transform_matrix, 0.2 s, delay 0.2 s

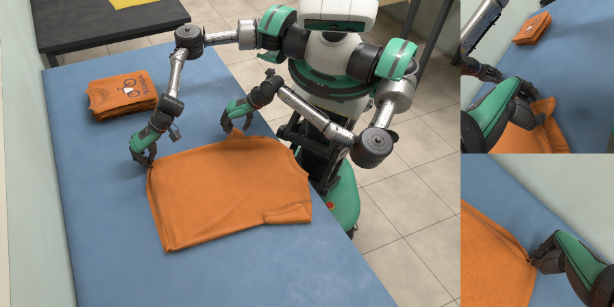R 667 -340 822, -1 0 -100, 82 -57 0, 0, tips 14 41 125, 21 49 125, 3 48 126, -12 47 122, -28 49 109. L 391 -174 851, 0 0 -100, -35 94 0, 32, tips 15 -23 124, 21 -70 125, 4 -71 125, -13 -71 121, -27 -73 110. Base. Camera 1213 332 1753, -57 -37 -73, -54 84 0
right matrix: 0.571 0.821 -0.007 0.667 0.821 -0.571 -0.003 -0.340 -0.006 -0.004 -1.000 0.822; gripper: 0.000; thumb: 0.014 0.041 0.125; index: 0.021 0.049 0.125; middle: 0.003 0.048 0.126; ring: -0.012 0.047 0.122; little: -0.028 0.049 0.109
left matrix: -0.935 -0.354 -0.001 0.391 -0.354 0.935 0.004 -0.174 -0.001 0.004 -1.000 0.851; gripper: 0.032; thumb: 0.015 -0.023 0.124; index: 0.021 -0.070 0.125; middle: 0.004 -0.071 0.125; ring: -0.013 -0.071 0.121; little: -0.027 -0.073 0.110
base: 0.000 0.000 0.000

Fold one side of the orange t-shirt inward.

right matrix: 0.571 0.821 -0.007 0.667 0.821 -0.571 -0.003 -0.339 -0.006 -0.004 -1.000 0.822; thumb: 0.021 0.083 0.099; index: 0.018 0.025 0.113; middle: 0.005 0.035 0.117
left matrix: -0.938 -0.345 0.003 0.388 -0.345 0.938 -0.004 -0.179 -0.002 -0.005 -1.000 0.819
